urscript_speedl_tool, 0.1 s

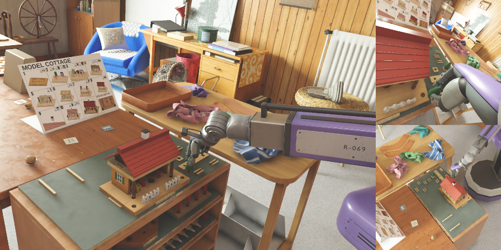R 70 585 941, -18 98 -1, -8 0 100, 15, tips 15 32 122, 24 61 122, 6 63 123, -8 28 65, -16 31 57. Base. Camera 692, 5 43 90, 99 -10 0

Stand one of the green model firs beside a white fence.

speedl(in_tool([0.044, 0.032, 0.068, 0.00, 0.00, 0.00]), a=5)
rq_move(253)
set_thumb([0.000, 0.000, 0.000])
set_index([0.000, 0.000, 0.000])
set_middle([0.000, 0.000, 0.000])
set_ring([0.000, 0.000, 0.000])
set_little([0.000, 0.000, 0.000])
set_base([0.000, 0.000, 0.00])
